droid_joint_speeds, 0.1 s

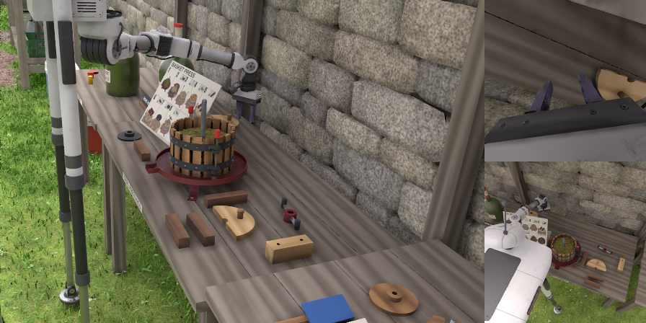R joints -49 84 100 65 91 79 129, 847 179 90, 0 -1 -100, -56 83 0, 50. Torso joints 669. Base. Camera -81 -1693 794, 41 82 -40, 91 -42 7

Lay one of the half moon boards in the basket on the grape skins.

[0.01, -0.01, 0.00, -0.03, 0.00, 0.00, 0.01, 0.54, 0.000, 0.005, 0.150, 0.00]
